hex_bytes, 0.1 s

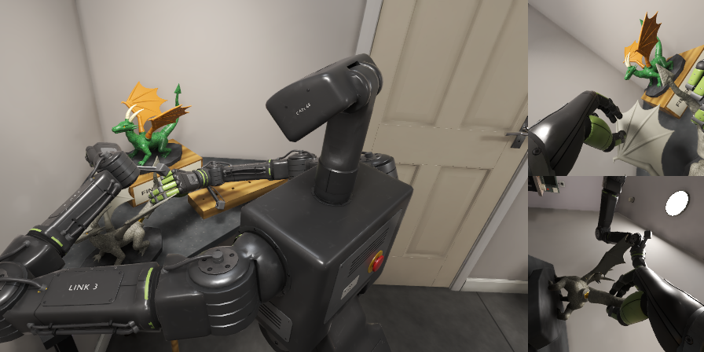R -270 633 796, -88 28 -38, 7 -71 -70, 15, tips 15 32 125, 23 63 125, 6 60 124, -11 43 56, -22 42 51. L -372 520 752, -44 83 34, 30 49 -82, 21, tips 16 -28 124, 24 -65 125, 7 -65 125, -10 -40 66, -22 -39 60. Base. Camera 771, 4 55 83, 100 -8 0

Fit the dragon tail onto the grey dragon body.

8057FA810800800800FEA800800800800800800800800800800800800800800800800800800800800800C60800800800800800800800800800800800800800800800800800800
